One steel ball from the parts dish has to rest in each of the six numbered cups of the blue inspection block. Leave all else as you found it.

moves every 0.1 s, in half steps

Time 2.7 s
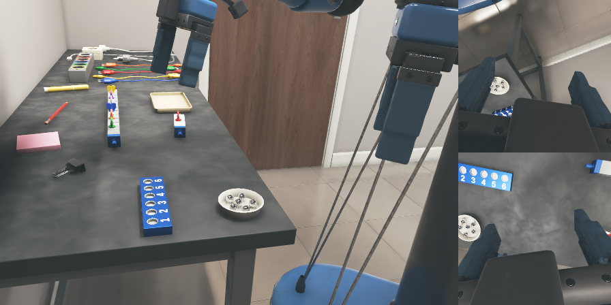C524 R477537407478596485442499581094e556498456 L543535341492600496467494406094e618496376

hold
R500500518500504500500 L500500500498520500500
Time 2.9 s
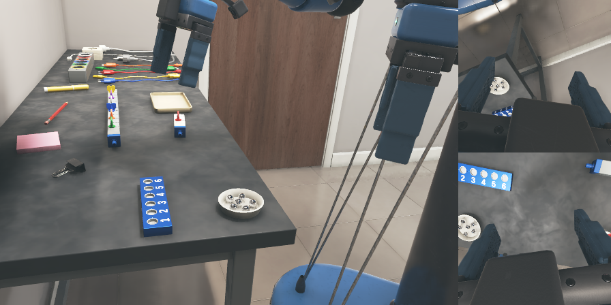C524 R477537407478596485442499582094e557498456 L543535341492600496465494407094e618496376

R500500545500512500500 L500500500496552499500
R499500576500520500500 L502500500495580497500
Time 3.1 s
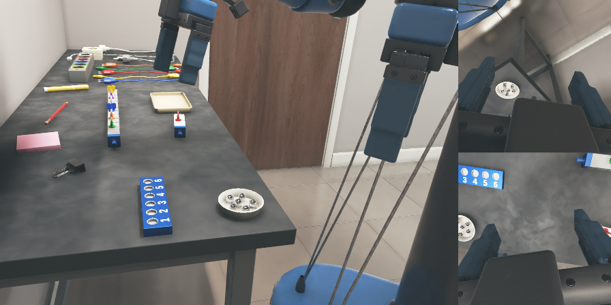C524 R477537413477596486447500585094e558499458 L543536340492600496443492418094e618495376

R498500598500524500500 L501498502493596496460
R497500610500526500500 L492498508490580498460
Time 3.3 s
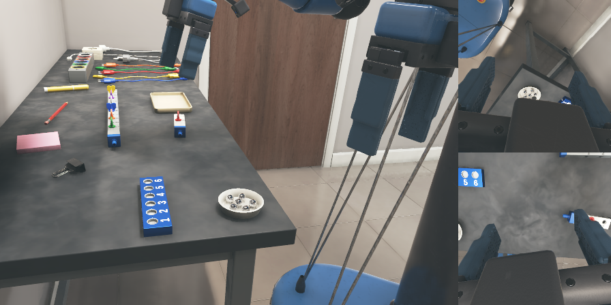C524 R477537425476596488456500590094e561500462 L543535341492600496418491444094e618495376

R496498612500528500500 L482500516485550501460
R497498610502528500500 L469506526483530502500
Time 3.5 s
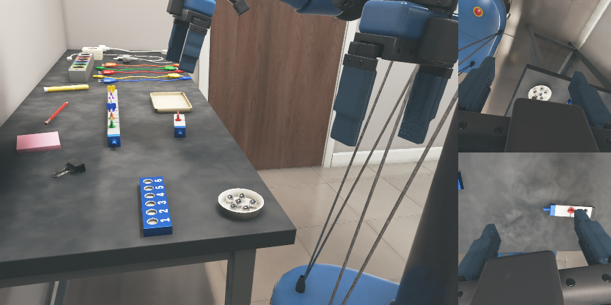C524 R476537437475596491465500594094e564501465 L541536343491599491410488458094e620495373

R497500610502528500500 L458512538481526504500
R497502600502526500500 L453518542479526503500
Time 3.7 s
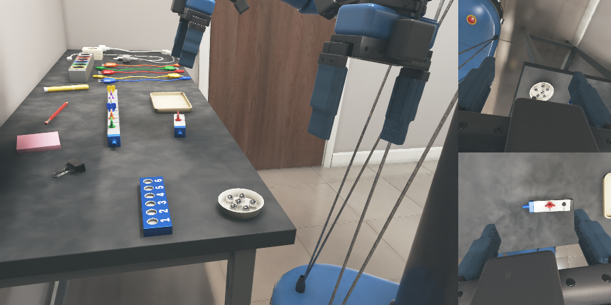C524 R476537447474596493473500596094e567501467 L537537346489598486408485465094e621496367

R497500582502520500500 L456524541479528501500
R498500551502512500500 L456528541482528500460
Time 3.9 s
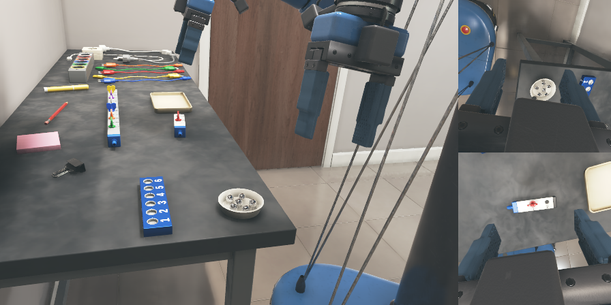C524 R476537456473596495481500598094e568501468 L532539351487597479405482477069e618497361

R499500520500506500500 L456530539480526499460
L458532538480526499461
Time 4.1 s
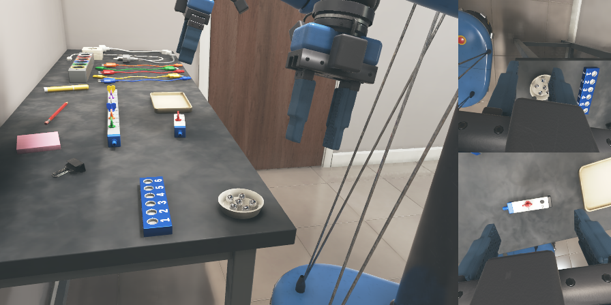C524 R476537459473596496483500599094e569501468 L526544357484594471402481491033e614498357

L460534538478526497500
L460536538478526497500
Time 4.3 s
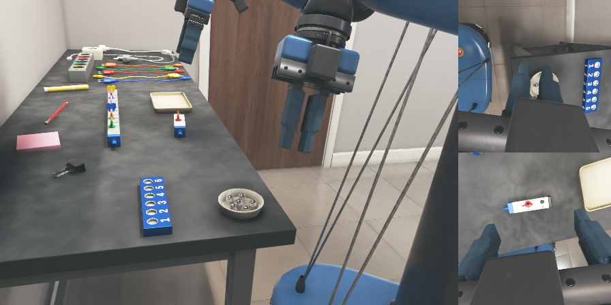C524 R476537458473596496483500599094e569501468 L522548361482592465402482502015e609499355

L461538536478526497500
L463540535479526495500
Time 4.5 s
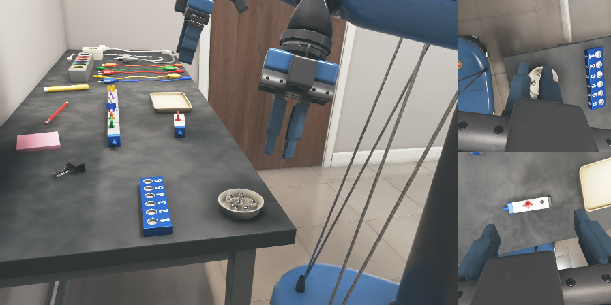C524 R476537458473596496483500599094e569501468 L517552365480589459402484514015e603500355

L465542535479526493500
L466546533477524493500
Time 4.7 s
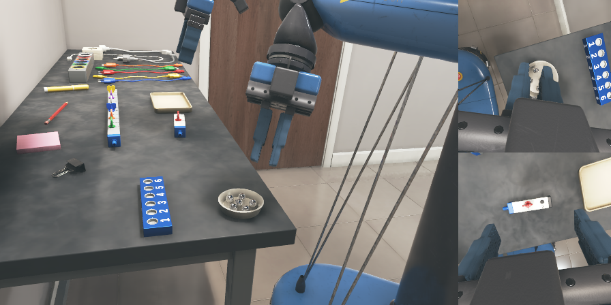C524 R476537458473596496483500599094e569501468 L513557369478585453404488524015e598501357

L468546532477524493500
L473542527479522493500
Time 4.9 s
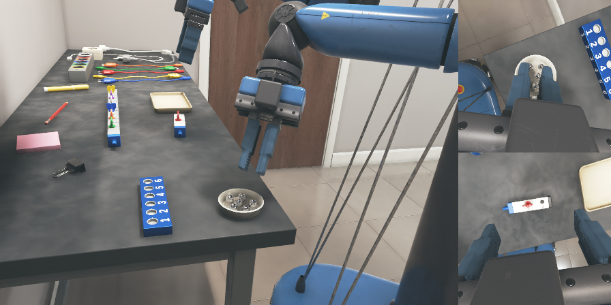C524 R476537458473596496483500599094e569501468 L510562372476582447406494534015e592502360

L481534520479520491500
L489520512485514492500
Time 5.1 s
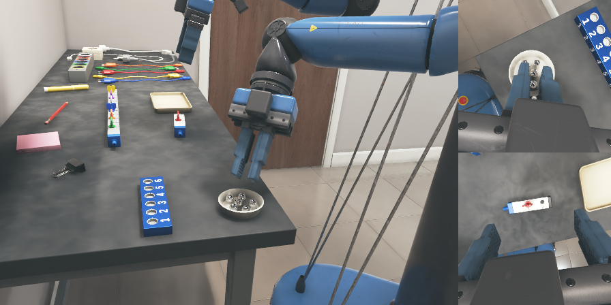C524 R476537458473596496483500599094e569501468 L508566374475578443408500540015e588502362

L495508505
hold
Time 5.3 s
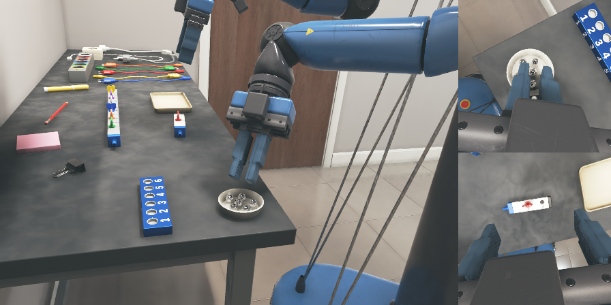C524 R476537458473596496483500599094e569501468 L508566374475578442409501541015e586502363

hold
L500500500500498502500
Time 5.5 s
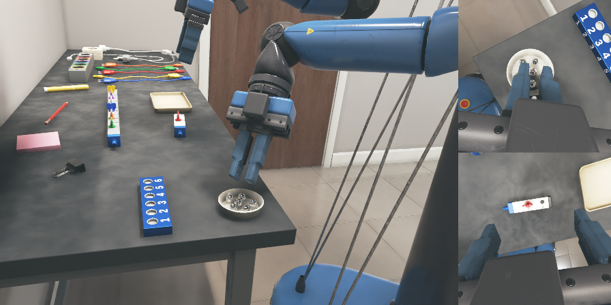C524 R476537458473596496483500599094e569501468 L508566374474578442409501541015e586502363

L500512502497490503500
L499524504493484503500
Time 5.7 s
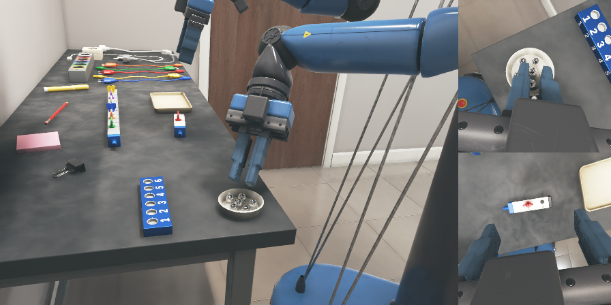C524 R476537458473596496483500599094e569501468 L508567374475577441408500538015e585502364

L500526502496488501500
L500522500
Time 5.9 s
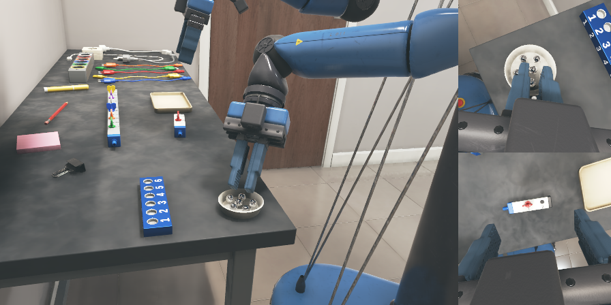C524 R476537458473596496483500599094e569501468 L508571375478575438406500533015e582501366

L502518500
L502512500
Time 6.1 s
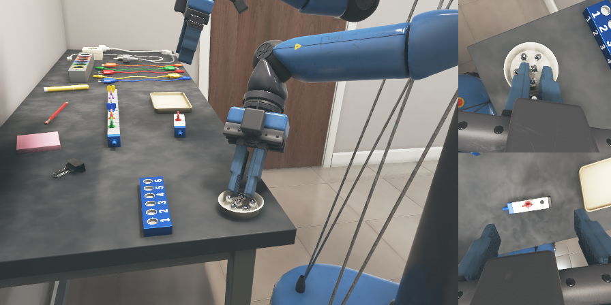C524 R476537458473596496483500599094e569501468 L508573375478575438406500533015e582501367

hold
L500502500
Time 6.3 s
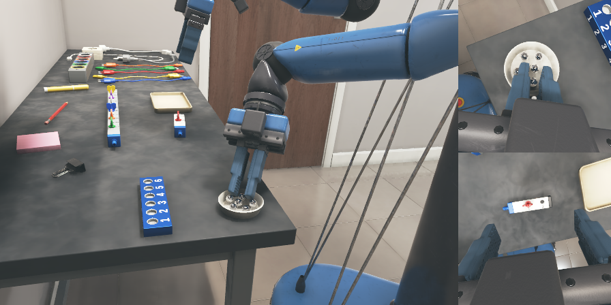C524 R476537458473596496483500599094e569501468 L508573375478576438406500533015e581501367

L500500500500500500496
hold
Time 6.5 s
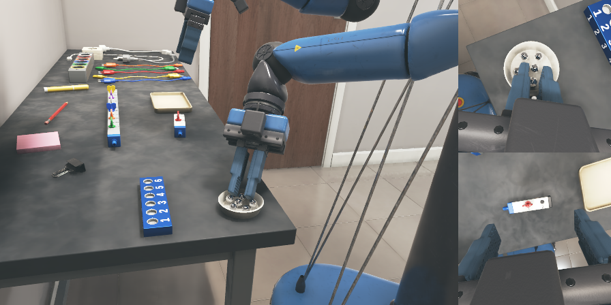C524 R476537458473596496483500599094e569501468 L508573375478576438406500533015e581501367

hold
L500500500500500500497
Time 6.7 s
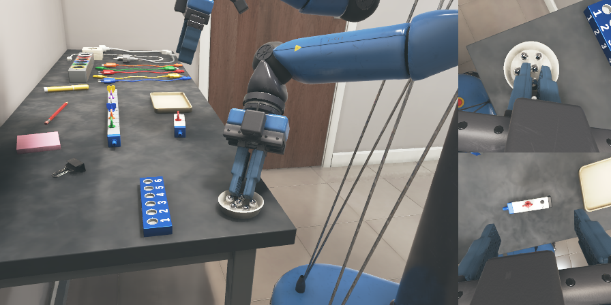C524 R476537458473596496483500599094e569501468 L508573375478576438406500533011e581501367

hold
L500500500500500500497
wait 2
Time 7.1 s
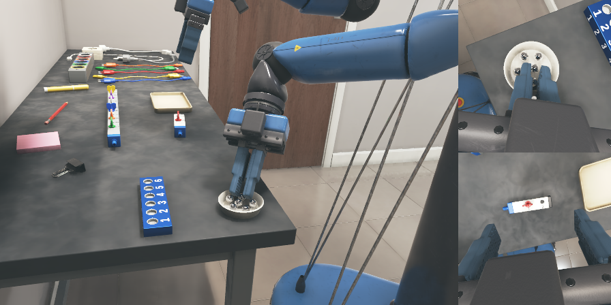C524 R476537458473596496483500599094e569501468 L508573375478575438406500533011e581501367

L500486500
L497472497
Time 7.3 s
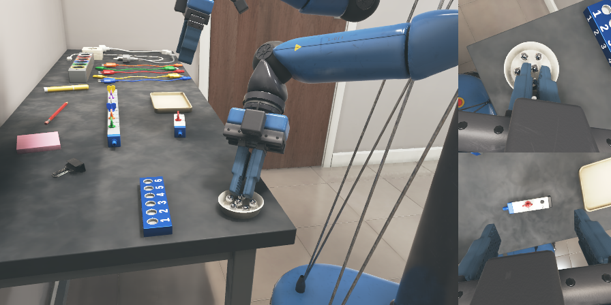C524 R476537458473596496483500599094e569501468 L508573375478575438406500533011e582501367

L477464484502510499500
L452464470505522497500
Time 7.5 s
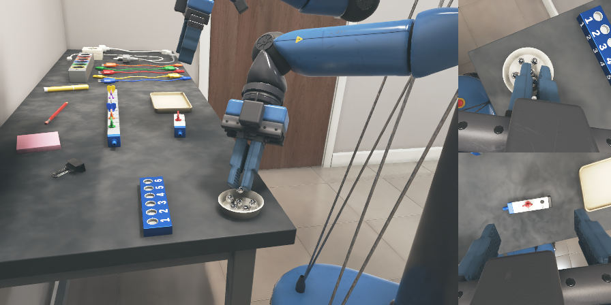C524 R476537458473596496483500599094e569501468 L506568373477576440407500536011e583501366

L430474455505528497500
L414486445505530497500
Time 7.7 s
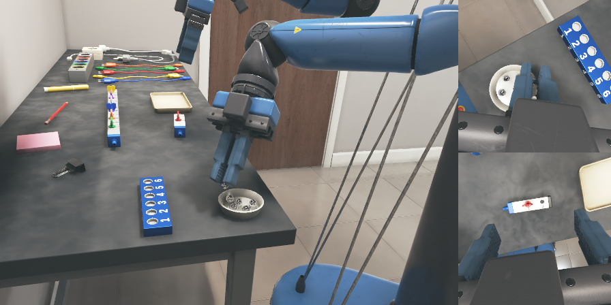C524 R476537458473596496483500599094e569501468 L498565369472578444411501546011e583502365

L407496441507532497500
L410504444507532497500
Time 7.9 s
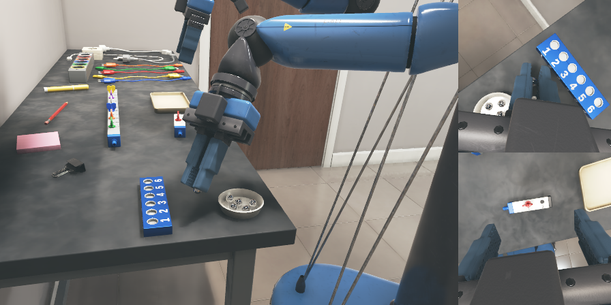C524 R476537458473596496483500599094e569501468 L488565362467580450417501556011e581501365

L425508454505530497500
L444510466505526497500
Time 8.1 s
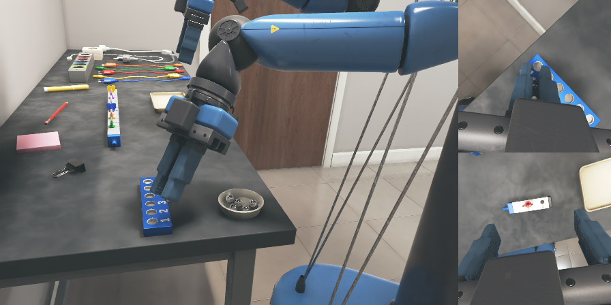C524 R476537458473596496483500599094e569501468 L479566357462581455424501565011e577501365

L471508483
L493502496
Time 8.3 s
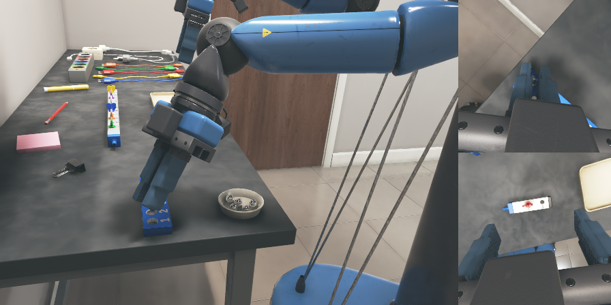C524 R476537458473596496483500599094e569501468 L476567354461582459428500569011e575501364

L500498502500502502500
hold
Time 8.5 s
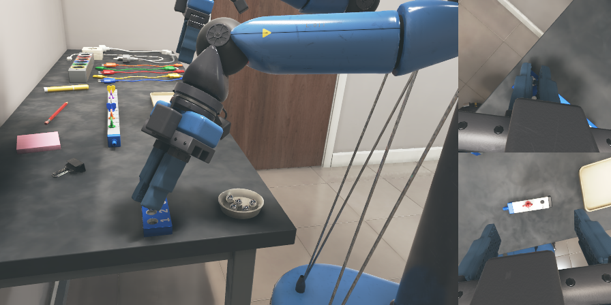C524 R476537458473596496483500599094e569501468 L476567355460582459428500570011e576501364

L500500500
L500502498
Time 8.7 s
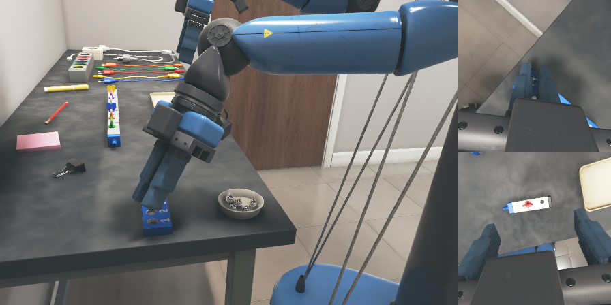C524 R476537458473596496483500599094e569501468 L476567355460582459428500570011e576501364

L500514498
L500526498
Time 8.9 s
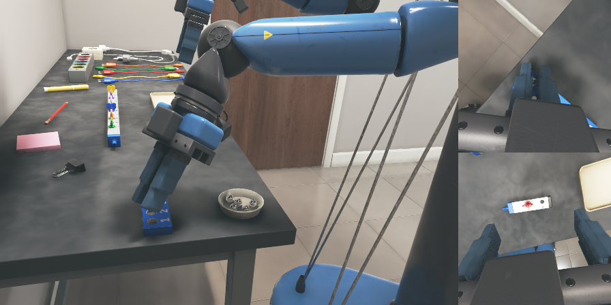C524 R476537458473596496483500599094e569501468 L476568354460582459428500570011e576501364

L500524498
L500514500500500500504
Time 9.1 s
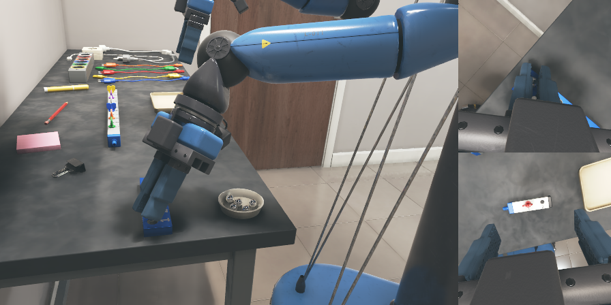C524 R476537458473596496483500599094e569501468 L476571354460582459428500570011e575501364

L500506500
hold
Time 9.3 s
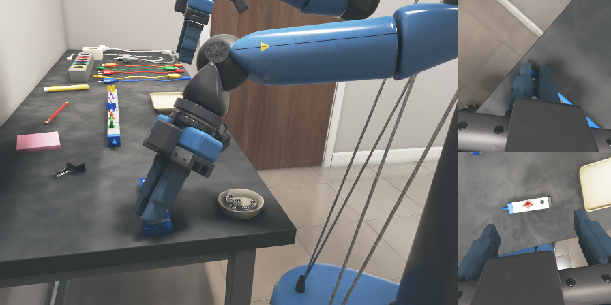C524 R476537458473596496483500599094e569501468 L476572354460582459428500570011e574501364

L502500500
hold
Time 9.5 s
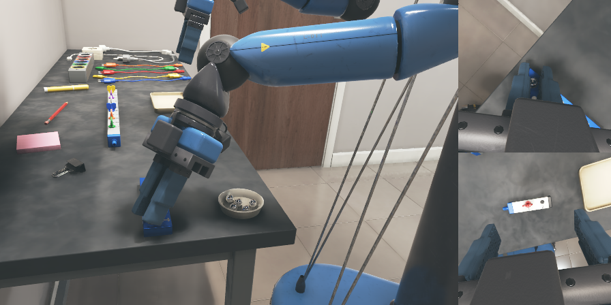C524 R476537458473596496483500599094e569501468 L476572354460582459428500570015e575501364

hold
hold
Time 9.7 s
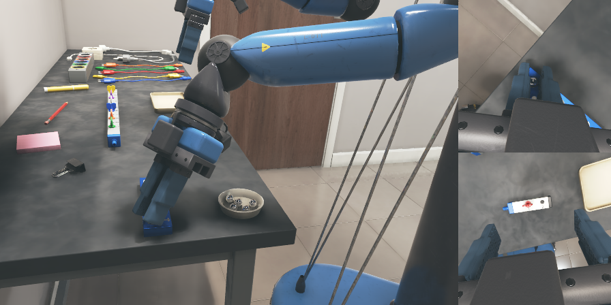C524 R476537458473596496483500599094e569501468 L476572354460582459428500570015e575501364

L500488500
L503478503
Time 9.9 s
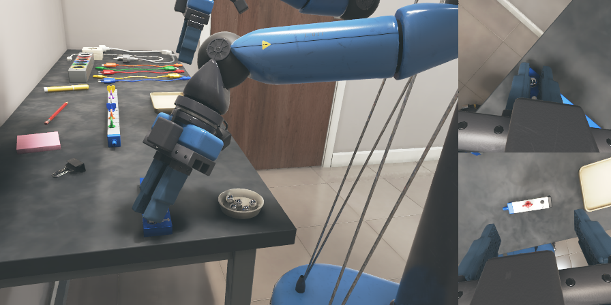C524 R476537458473596496483500599094e569501468 L476570354460582459429500570015e575501364

L522470513498502500500
L544470525496504499500
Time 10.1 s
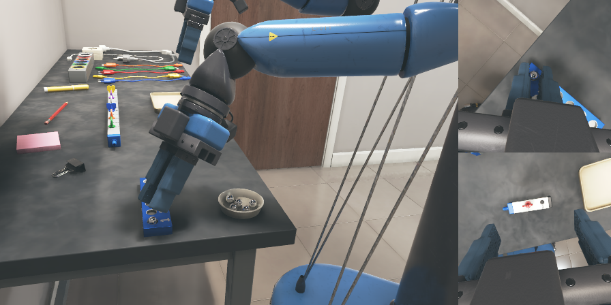C524 R476537458473596496483500599094e569501468 L479567356459581458429501571015e578501364

L566478534494506501500
L581488541494506501500
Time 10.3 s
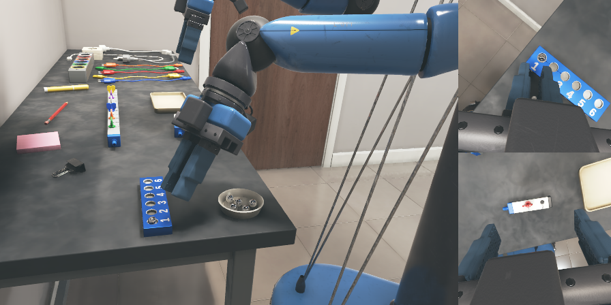C524 R476537458473596496483500599094e568501468 L487565360458580457431502572015e584502363

L586498545494506501500
L584504546492506500500
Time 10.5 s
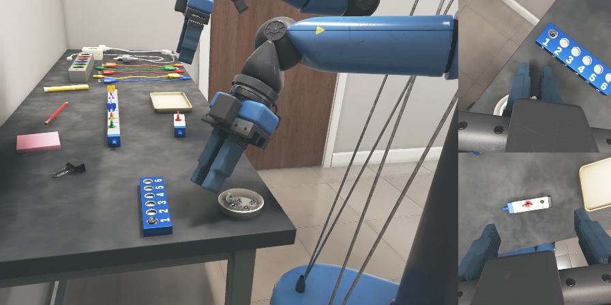C524 R476537458473596496483500599094e569501468 L496565365457579456433504574015e592502361

L568508536494506501500
L549508526496504501500
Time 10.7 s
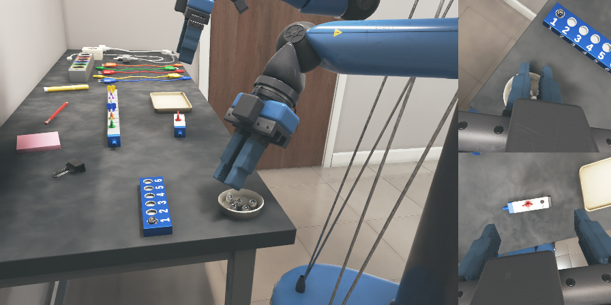C524 R476537458473596496483500599094e569501468 L502565368456578456434505575015e596501358

L527506515496502499500
hold
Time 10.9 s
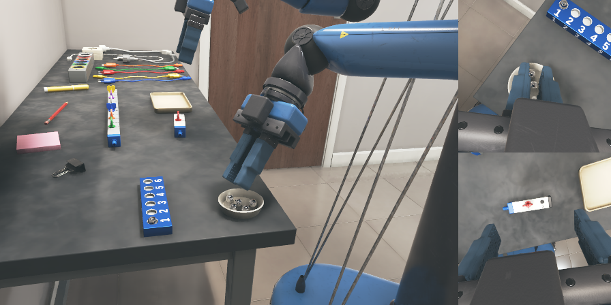C524 R476537458473596496483500599094e568501468 L505566370455577455435506575015e598501356

hold
hold
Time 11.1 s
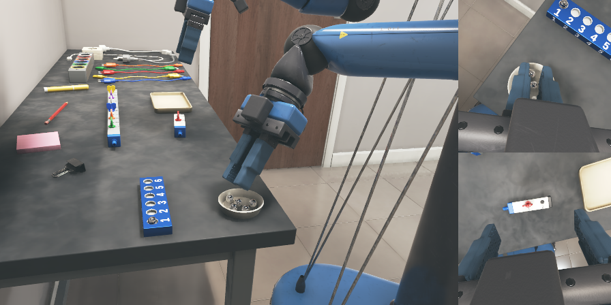C524 R476537458473596496483500599094e568501468 L505566370456577455435507575015e597501356

L497506495490502508500
L492512490479502518500
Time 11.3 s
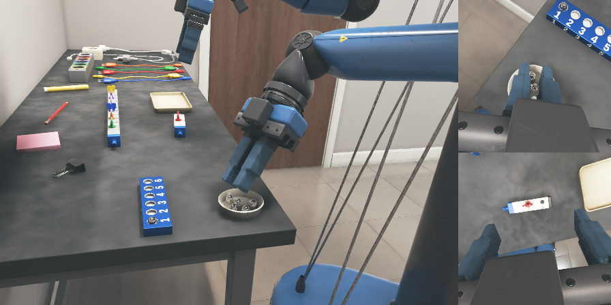C524 R476537458473596496483500599094e568501468 L505567369452573451435508575015e597501356

L490514489475502521500
L492514492477504519500
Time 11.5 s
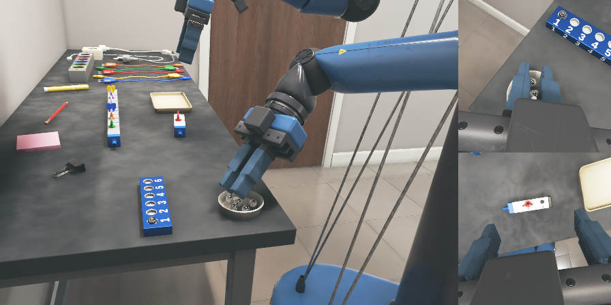C524 R476537458473596496483500599094e569501468 L503569368446564445435510575015e596501357

L495518495485502511500
L500520498495500503500
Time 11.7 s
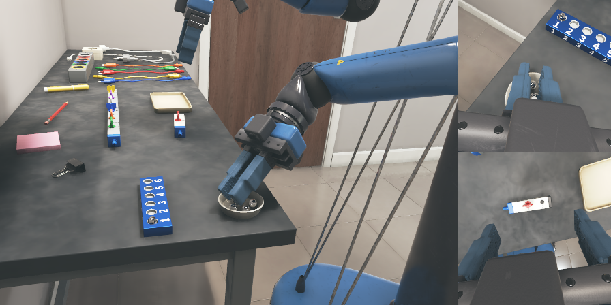C524 R476537458473596496483500599094e569501468 L503571368444560443435511575015e594501358

L502516500
L500512498
